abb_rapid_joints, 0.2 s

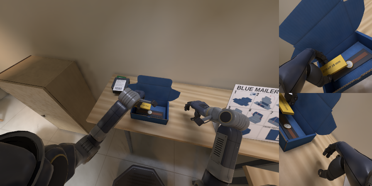R joints 34 11 -18 113 29 -85 -30, 468 -226 88, 13 5 -99, 91 38 14, 45, tips 15 17 125, 23 77 125, 6 77 125, -10 40 66, -22 39 60. L joints 20 26 -51 109 1 -90 30, 483 71 96, 5 0 -100, -99 10 -5, 34, tips 14 -22 124, 24 -70 125, 7 -70 125, -10 -43 56, -22 -42 51. Torso joints 591. Base. Camera 110 13 630, 65 11 -75, 16 -99 0
T_ROB_R: MoveAbsJ [34.2,11.3,-18.3,113.4,29.1,-85.5,-29.7], vmax, fine, tool0;
T_ROB_R: g_MoveTo 45.3;
T_ROB_R: Set_thumb [15.0,16.6,124.8];
T_ROB_R: Set_index [23.5,77.0,125.4];
T_ROB_R: Set_middle [6.4,76.8,125.5];
T_ROB_R: Set_ring [-9.7,40.2,66.4];
T_ROB_R: Set_little [-21.6,39.0,59.7];
T_ROB_L: MoveAbsJ [19.8,26.1,-51.4,109.2,1.5,-90.0,29.9], vmax, fine, tool0;
T_ROB_L: g_MoveTo 33.7;
T_ROB_L: Set_thumb [14.5,-21.6,124.3];
T_ROB_L: Set_index [24.1,-70.4,125.2];
T_ROB_L: Set_middle [6.8,-70.4,124.9];
T_ROB_L: Set_ring [-10.0,-43.3,55.8];
T_ROB_L: Set_little [-21.7,-41.7,50.8];
Set_torso [591.2];
Set_base [0.0,0.0,0.0];

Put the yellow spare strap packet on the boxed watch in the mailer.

T_ROB_R: MoveAbsJ [34.2,11.2,-18.3,113.3,29.1,-85.4,-29.8], vmax, fine, tool0;
T_ROB_R: g_MoveTo 44.7;
T_ROB_R: Set_thumb [15.2,16.8,124.3];
T_ROB_R: Set_index [23.3,77.6,125.0];
T_ROB_R: Set_middle [6.3,77.0,125.4];
T_ROB_R: Set_ring [-9.8,40.4,65.7];
T_ROB_R: Set_little [-21.5,39.1,59.5];
T_ROB_L: MoveAbsJ [11.5,29.7,-53.3,104.8,-1.5,-91.4,40.9], vmax, fine, tool0;
T_ROB_L: g_MoveTo 18.8;
T_ROB_L: Set_thumb [16.5,-47.9,117.2];
T_ROB_L: Set_index [22.6,-58.6,122.3];
T_ROB_L: Set_middle [6.1,-57.5,120.0];
T_ROB_L: Set_ring [-10.4,-42.9,55.6];
T_ROB_L: Set_little [-21.2,-41.3,51.2];
Set_base [0.0,-0.1,0.0];
